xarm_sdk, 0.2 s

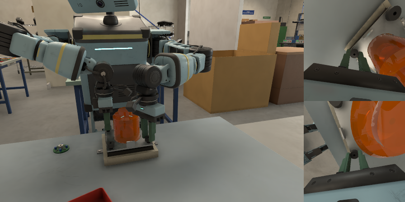R 398 -69 73, 0 0 -100, 100 -7 0, 23. L 527 58 73, 0 0 -100, -89 -45 0, 24. Base. Camera 1128 -97 404, -91 26 -31, 27 96 -1
right.set_servo_cartesian([398.2, -69.2, 73.1, -179.8, 0.2, 86.0])
right.set_gripper_position(178)
left.set_servo_cartesian([527.3, 58.0, 72.6, -179.8, -0.1, -62.9])
left.set_gripper_position(188)
base.move(0.0, 0.0, 0.0)

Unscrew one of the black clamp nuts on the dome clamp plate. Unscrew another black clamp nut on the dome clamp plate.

right.set_servo_cartesian([398.2, -68.3, 73.1, -179.9, -0.3, 115.0])
right.set_gripper_position(1)
left.set_servo_cartesian([527.2, 57.9, 72.5, -180.1, -0.2, -34.0])
left.set_gripper_position(4)
base.move(-0.2, 0.2, 0.0)
